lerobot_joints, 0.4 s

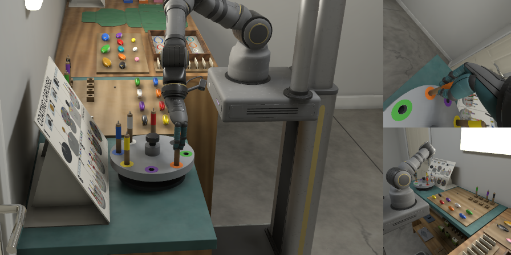R joints -10 58 63 88 -51 30 -9, 346 468 124, 4 1 -100, 3 100 1, 6, tips 13 27 105, 20 44 106, 5 47 106. Torso joints 583. Base. Camera 529 1759 785, -15 -89 -43, -99 14 5
{"j1.pos": -9.6, "j2.pos": 58.3, "j3.pos": 62.6, "j4.pos": 87.9, "j5.pos": -50.9, "j6.pos": 30.4, "j7.pos": -9.1, "grip.pos": 8, "thumb_x.pos": 12.6, "thumb_y.pos": 27.0, "thumb_z.pos": 105.0, "index_x.pos": 20.4, "index_y.pos": 44.4, "index_z.pos": 106.0, "middle_x.pos": 4.7, "middle_y.pos": 47.1, "middle_z.pos": 106.0, "t1.pos": 582.5, "forward.pos": 0.0, "left.pos": 0.0, "turn_left.pos": 0.0}

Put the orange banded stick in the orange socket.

{"j1.pos": -10.3, "j2.pos": 59.2, "j3.pos": 61.0, "j4.pos": 88.0, "j5.pos": -51.7, "j6.pos": 28.8, "j7.pos": -8.7, "grip.pos": 4, "thumb_x.pos": 12.6, "thumb_y.pos": 27.5, "thumb_z.pos": 105.0, "index_x.pos": 20.4, "index_y.pos": 44.3, "index_z.pos": 106.0, "middle_x.pos": 4.7, "middle_y.pos": 47.1, "middle_z.pos": 105.9, "t1.pos": 582.5, "forward.pos": 0.1, "left.pos": 0.0, "turn_left.pos": 0.0}
